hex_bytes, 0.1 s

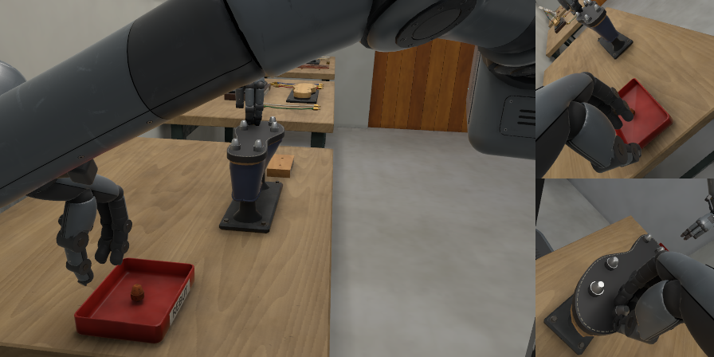R -26 240 1072, 0 100 -1, 7 -1 -100, 9, tips 14 33 124, 25 60 125, 6 57 124, -13 41 58. L -188 280 484, 0 100 0, -27 0 -96, 30, tips 17 -24 123, 26 -70 125, 6 -70 125, -13 -40 67. Base. Camera 416, 1 34 94, 100 -2 0

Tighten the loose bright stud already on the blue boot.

8008008008027FFA87FFB800800800800800800800800800800800800800800800800800800AF2800800800800800800800800800800800800800800800
